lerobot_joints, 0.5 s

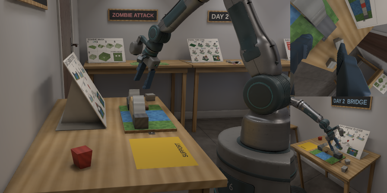R joints 80 21 106 8 23 83, 156 -624 146, 15 -50 -86, 13 -85 51, 59. Torso joints 39. Camera 851 572 385, -51 -83 -23, -85 52 1
{"j1.pos": 79.8, "j2.pos": 20.8, "j3.pos": 105.5, "j4.pos": 8.3, "j5.pos": 22.8, "j6.pos": 83.4, "grip.pos": 66, "t1.pos": 39.0}

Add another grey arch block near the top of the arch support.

{"j1.pos": 88.9, "j2.pos": 25.5, "j3.pos": 103.6, "j4.pos": 40.8, "j5.pos": 21.9, "j6.pos": 82.3, "grip.pos": 66, "t1.pos": 39.1}
